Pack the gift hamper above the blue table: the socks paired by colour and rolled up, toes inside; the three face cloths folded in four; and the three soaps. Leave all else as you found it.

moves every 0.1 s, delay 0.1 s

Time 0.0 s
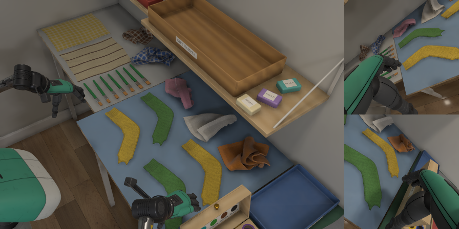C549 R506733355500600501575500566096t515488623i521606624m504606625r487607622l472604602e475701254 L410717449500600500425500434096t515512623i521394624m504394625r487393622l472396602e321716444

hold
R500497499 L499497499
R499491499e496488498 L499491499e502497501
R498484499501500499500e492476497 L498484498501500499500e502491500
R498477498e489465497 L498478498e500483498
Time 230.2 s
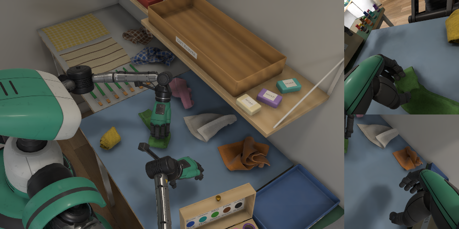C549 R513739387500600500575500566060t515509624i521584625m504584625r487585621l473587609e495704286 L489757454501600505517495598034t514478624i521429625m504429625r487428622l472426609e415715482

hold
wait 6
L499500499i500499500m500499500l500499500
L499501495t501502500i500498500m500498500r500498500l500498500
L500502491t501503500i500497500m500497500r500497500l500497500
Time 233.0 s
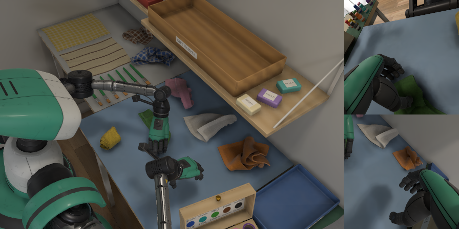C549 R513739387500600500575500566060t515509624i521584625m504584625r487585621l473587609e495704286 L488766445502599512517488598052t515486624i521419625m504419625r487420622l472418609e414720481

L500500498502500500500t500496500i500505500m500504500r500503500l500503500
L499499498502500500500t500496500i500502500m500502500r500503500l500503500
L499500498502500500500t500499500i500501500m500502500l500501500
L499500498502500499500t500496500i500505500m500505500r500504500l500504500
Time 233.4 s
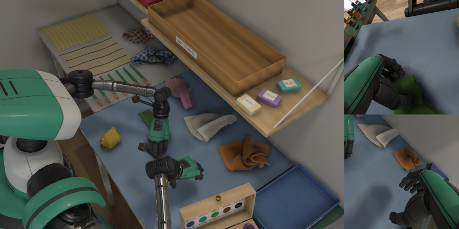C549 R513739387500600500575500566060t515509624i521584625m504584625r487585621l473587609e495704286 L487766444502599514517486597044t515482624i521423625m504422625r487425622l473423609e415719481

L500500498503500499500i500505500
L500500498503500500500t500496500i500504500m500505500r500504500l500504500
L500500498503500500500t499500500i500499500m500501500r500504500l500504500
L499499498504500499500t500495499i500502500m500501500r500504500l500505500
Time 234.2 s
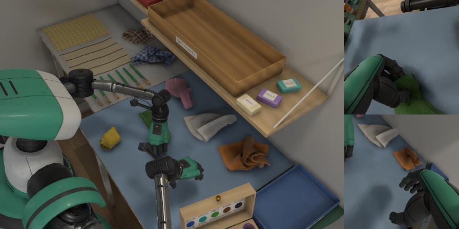C549 R513739387500600500575500566060t515509624i521584625m504584625r487585621l473587609e495704286 L487766443504597526517474595021t516468622i521433624m504431624r487433622l472431609e416718481

L500499498504500499500t500496500i500503500m500503500r500502500l500502500
L499499500503500499500t500497500r500502500l500502500
L499499499507500498500t500497500i500503500m500502500r500503500l500503500
L499500498512500498500t500496499i500503500m500503500r500503500l500503500
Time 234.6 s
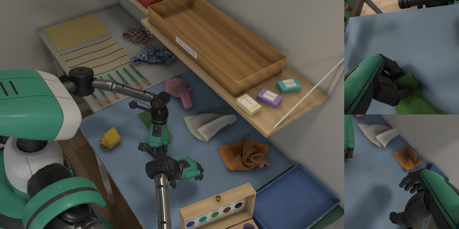C549 R513739387500600500575500566060t515509624i521584625m504584625r487585621l473587609e495704286 L487766443506594533516466593015t516465622i521436624m504434624r487436622l472434609e416716481

L500500498512500498500i500503500r500503500l500503500
L500500498510500498500i500503500m500503500r500503500l500503500
Lt500497500
L499499499502500499500i500503500m500502500r500502500l500502500
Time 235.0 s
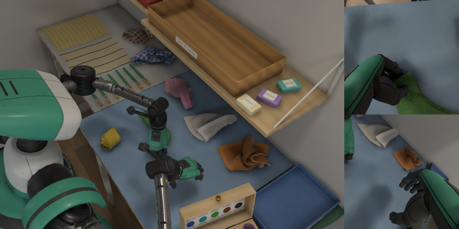C549 R513739387500600500575500566060t515509624i521584625m504584625r487585621l473587609e495704286 L487766442508588546515453587010t516463622i521439625m504437624r487439622l472438609e418714480

Lt500496499i500503499m500502499r500502500l500502500
Lt500496499i500504499m500503500r500503500l500502500
L500500500t500496499l500502500
hold
Lt500496499i500503499m500502499l500501500
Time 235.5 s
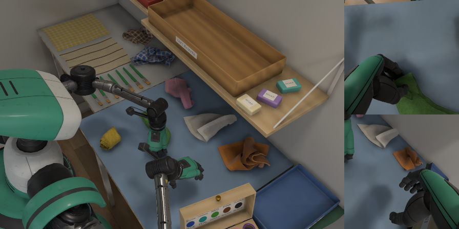C549 R513739387500600500575500566060t515509624i521584625m504584625r487585621l473587609e495704286 L487765442508588546515453587006t516461623i521441625m504440624r487443622l472441609e418714480

Lt500495499i500504499r500501500l500501500
hold
Lm500502500
Lr500501499l500501500
Lt500495498
L500498501498500501500i499505499m500502499r500501500
L500494501495500502500t500494498l500501500
L500490502491499502500
L500488503487498502500m500502500r500501500
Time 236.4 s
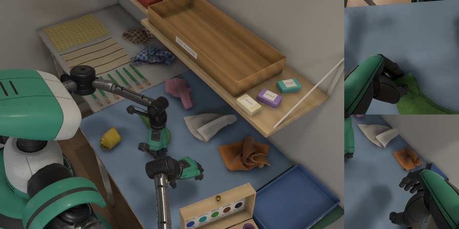C549 R513739387500600500575500566060t515509624i521584625m504584625r487585621l473587609e495704286 L487764442507591542515458589005t516461623i520441625m504441624r487444622l472443609e417714481

L501488504485498503500
L501489504484498503500
L501491504484498502500
L500493505484498502500r500501500
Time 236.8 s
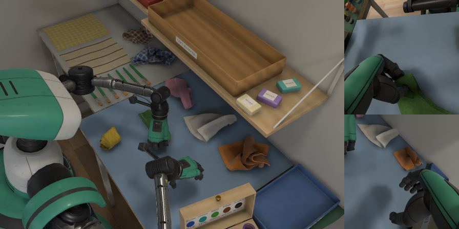C549 R513739387500600500575500566060t515509624i521584625m504584625r487585621l473587609e495704286 L487760443503597524514476596005t516461622i520441625m504441625r487445622l472443609e416716481

L500494505484498503500
L501496505485497503500
L501497506485497502500l500501500
L500499507484497501500
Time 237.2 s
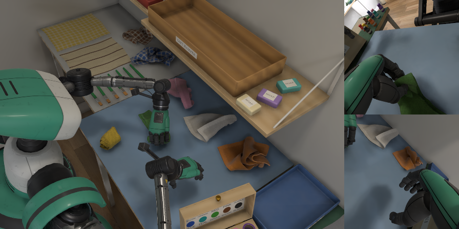C549 R513739387500600500575500566060t515509624i521584625m504584625r487585621l473587609e495704286 L488758444499600501511499599005t516461622i520441625m504441625r487445622l472443609e414718482

L500501508484497501500
L501502508484497501500m500503499
L501502509484497501500
L500502509485497502500
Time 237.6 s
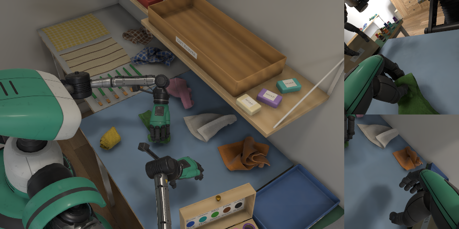C549 R513739387500600500575500566060t515509624i521584625m504584625r487585621l473587609e495704286 L488758447499597474506526596005t516461622i520441625m504441625r487446622l472444609e412724481

L500503509485497502500e500505497
L501503509484496501500
L501504509484496500500
L500505507484496500500
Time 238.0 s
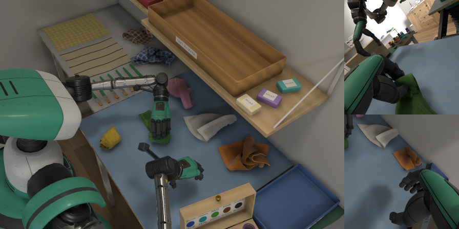C549 R513739387500600500575500566060t515509624i521584625m504584625r487585621l473587609e495704286 L488758450499588453501547588004t516461622i520441625m503442625r487446622l472444609e412727479

L500507506485497500500
L500508506485497500500
L500507505486497500500
L499506503489497500500
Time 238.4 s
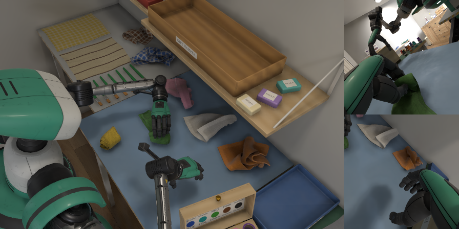C549 R513739387500600500575500566060t515509624i521584625m504584625r487585621l473587609e495704286 L488761452502575434497566575004t516461622i520441625m503442625r487446622l472444609e414731475

L500504501494498500500
hold
L500500500
hold
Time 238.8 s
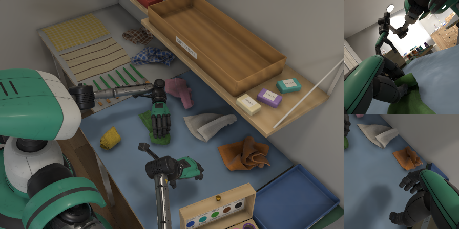C549 R513739387500600500575500566060t515509624i521584625m504584625r487585621l473587609e495704286 L488762452504570428496572569004t516461622i520441625m503442625r487446622l472444609e414732474

hold
L499499500503501500500t500496499m501501499r500499500l500499500
L499499501508501500500t500500501i500502499m501500499r500497500l500497500
L500498501511500500500t500508502i501496500m500495500r500491500l501493500
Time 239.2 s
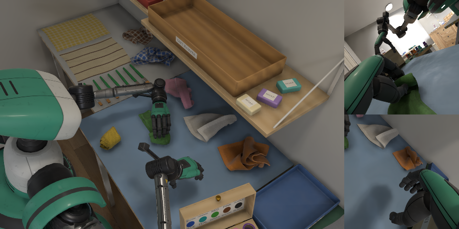C549 R513739387500600500575500566060t515509624i521584625m504584625r487585621l473587609e495704286 L488762453503573432496568573005t515461623i520441625m504441625r487444622l472443609e413731475

L500498501511500500500t500507501i501497500m500497500r500494500
L500498502512500500500t499510501i500493501m500494501r500492500l500492500
L500499502514500500500t499504500i500498500m500499500r500498500l500496500
L499500502516500501500t500505500i500495500m500495500r500495500l500494500
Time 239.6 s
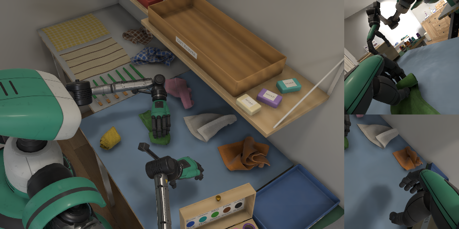C549 R513739387500600500575500566060t515509624i521584625m504584625r487585621l473587609e495704286 L488762454503585447496553584021t515471624i521435625m504436625r487436622l473434609e411729479

L499500502516500501500t500501500i500499500m500499500r500499500l500499500e495488509
L500499502515500500500t500505500i500495500m500495500r500494500l500495500
L500499502514500500500t500501500i500499500m500499500r500498500l500499500
L500500502513500501500t500505500i500495500m500495500r500495500l500494500
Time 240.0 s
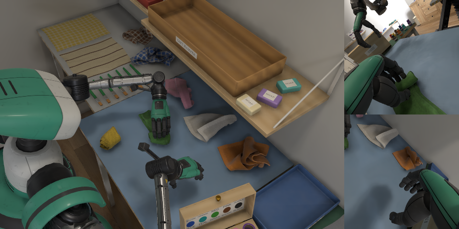C549 R513739387500600500575500566060t515509624i521584625m504584625r487585621l473587609e495703286 L488763455502593464495536593027t515474624i521432625m504432625r487432622l473430610e409725481

L500499501513500501500t500501500i500499500m500499500r501500500l500499500
L500498500514500500500t500505500i500496500m500495500r500496500l500495500
L499498500515500500500t500501500i499500500m500499500r500499500l500499500
L499498499516500500500t500503500i500497500m500497500r500497500l500497500
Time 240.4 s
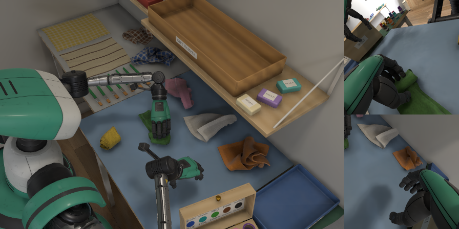C549 R513739387500600500575500566060t515509624i521584625m504584625r487585621l473587609e495703286 L488763457500599487495513599035t515478624i521428625m504428625r487428622l473426610e408721484

L500497498515500500500t500501500i500499500m500499500r500499500l500500499
L500497497515500501500t500502500i500498500m500498500r500498500l500498500
L500496498515500501500m500499500l500499500
L500497497515500501500t501502500i500499500m500499500r500498500l500498500
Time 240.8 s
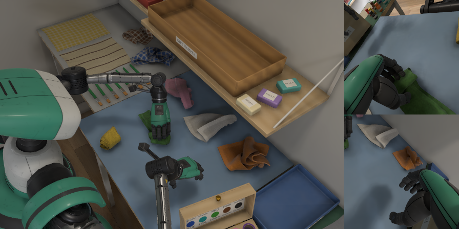C549 R513739387500600500575500566060t515509624i521584625m504584625r487585621l473587609e495703286 L488762457499600507495493600038t514479624i521427625m504426625r487426622l473424609e408719485

L500497497515500500500e505488501
L500498498511500500500t500501500
L500498499505500500500
hold
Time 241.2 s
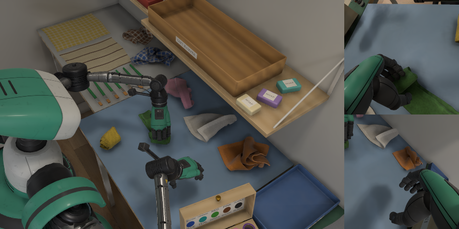C549 R513739387500600500575500566060t515509624i521584625m504584625r487585621l473587609e495703286 L488761457499597525495475597040t515481624i521426625m504426625r487425622l473423609e410714485

hold
Lt500499500i500501500r500502500l500501500
L500500499501500500500t500498500m500501500r500506500l500505500
L500500497503500500500t500493499i500503499m500502499l500506500
L500500496504500500500t500496500i500504500m500504500r500503499l500503500
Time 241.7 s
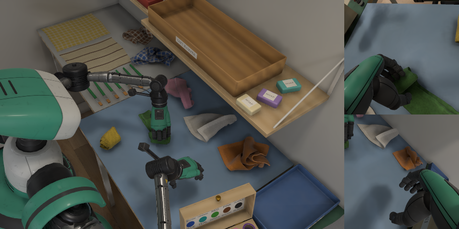C549 R513739387500600500575500566060t515509624i521584625m504584625r487585621l473587609e495703286 L488761456499597525495475597039t515480624i521427625m504426625r487427622l472425609e410714485

L500500496504500500500i500502500m500501500r500502499l500503500
L500500496504500500500t500501501m500501501r500502500
L500500496504500500500t500497500i500504500m500504500r500504500l500504500
L500500496505500501500t500496500m500505500
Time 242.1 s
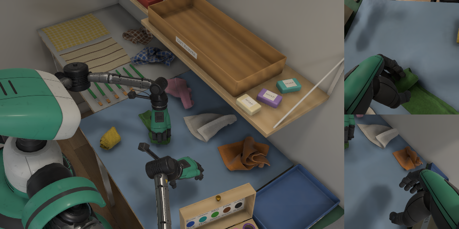C549 R513739387500600500575500566060t515509624i521584625m504584625r487585621l473587609e495703286 L488761455499595532495468595032t515476624i521430625m504429625r487432622l472430609e412713484

L500500496506500501500t500495500i500504500m500505500r500504500l500504500
L500500496505500500500t500496500i500504500m500505500
L499500497504500500500t500496500i500504500m500505500r500504500l500504500
L499501497t500496500i500504500m500505500
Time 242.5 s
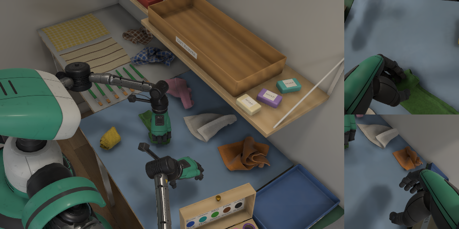C549 R513739387500600500575500566060t515509624i521584625m504584625r487585621l473587609e495703286 L488761454498592539495461592020t515471624i521436625m504436625r487436622l472435609e413713483

L500501498500500500500i500501500m500501500r500504500l500504500
L500500500494500500500t500493498i500503499m500502499r500504500l500504500
L500500502487500499500t501489497i500506499m500503499r500504500l500504500
L500501503484500499500t501490497
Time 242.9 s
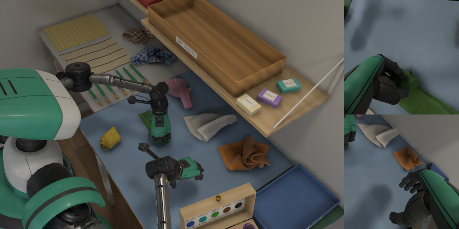C549 R513739387500600500575500566060t515509624i521584625m504584625r487585621l473587609e495703286 L488761453498594534495466594010t515465623i521439625m504439625r487441622l472440609e412714484

L500501503484500499500r500502500
L500500503484500499500t500496499i500503499m500502500r500502500l500502500
L499501503484500500500
L500501503484500500500r500502500l500502500
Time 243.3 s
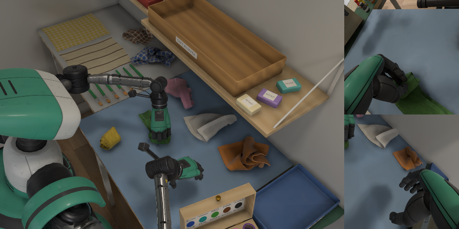C549 R513739387500600500575500566060t515509624i521584625m504584625r487585621l473587609e495703286 L488762453500599511495489599001t516458622i521443624m504442625r487444622l472442609e409718484

L500500502485500499500i500503499m500502499
L500499502485500499500t500498500l500501500
L499499502485500500500t500499500i500502500m500501500
L500500502485500500500t500501501i500501500m500500501r500499500l500499500
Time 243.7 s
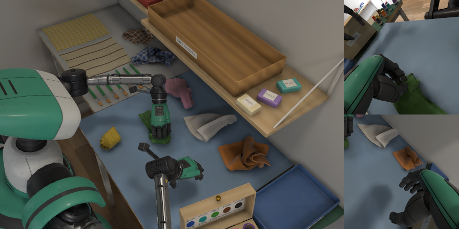C549 R513739387500600500575500566060t515509624i521584625m504584625r487585621l473587609e495703286 L488762453501599489495511599000t516458622i521443624m504443624r487446622l472444609e408722483

L500500502485500499500t500505502i500498501m500498501r500496500l500496500e500506498
L500500502485500499500t499508502i500497501m500497501r500494500l500494500
L500499502486500500500t499507501i500497500m500497500r500494500l500494500
L500499499493500500500t500508501i500496500m500496500r500494500l500495500
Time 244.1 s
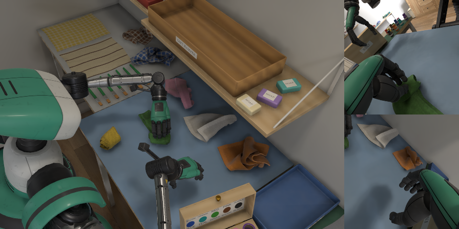C549 R513739387500600500575500566060t515509624i521584625m504584625r487585621l473587609e495703286 L488761453502594467495533594008t515464624i521441626m504441625r487441621l472439609e409725482

L500500496500500500500t500503500i500498500m500498500r500498500l500498500
L499499496504500500500t500506500i500495500m500495500r500496500l500496500
L499499496505500500500t500503500i500498500m500498500r500498500l500498500
L500500496508500500500t500507500i500495500m500495500r500495500l500495500
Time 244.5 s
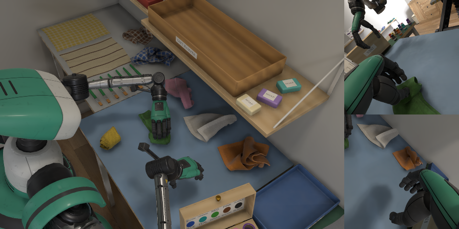C549 R513739387500600500575500566060t515509624i521584625m504584625r487585621l473587609e495703286 L488761452502594466495534594019t515470624i521437625m504436625r487436621l472434609e408725482

L500501495513500501500t500503500i500497500m500498500r500497500l500497500
L500501494515500501500t500506500i500495500m500495500r500495500l500495500
L500500494515500500500i500498500m500497500r500498500l500498500
L500501494514500500500t500507500i500495500m500495500r500495500l500495500
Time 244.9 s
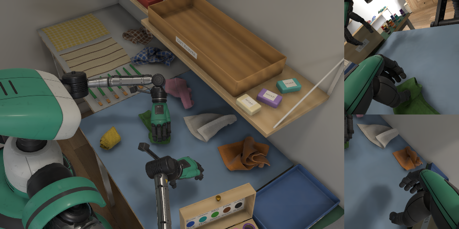C549 R513739387500600500575500566060t515509624i521584625m504584625r487585621l473587609e495703286 L488762451501599484495516599029t515476624i521432625m504432625r487431621l472429609e408722483

L500501495512500500500i500497500m500497500r500498500l500497500
L500502495510500501500t500504500i500495500m500495500r500495500l500495500
L500502495509500500500t500501500i500497500m500497500r500497500
L500501495508500500500t500503500i500495500m500495500r500495500l500495500
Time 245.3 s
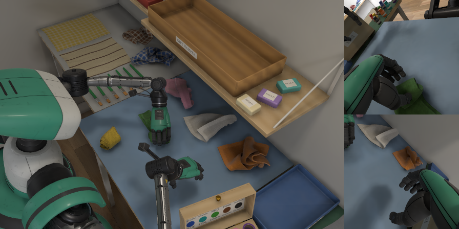C549 R513739387500600500575500566060t515509624i521584625m504584625r487585621l473587609e495703286 L488763449500600499495501600038t515481624i521428625m504428625r487428622l472425609e409720484

L500501496508500500500t500501500i500497500m500498500r500497500l500497500e503493501
L500502496508500500500t500504500i500496500m500496500r500495500l501496500
L500502497508500500500m500497500r500497500
L500504497511500501500l500498500
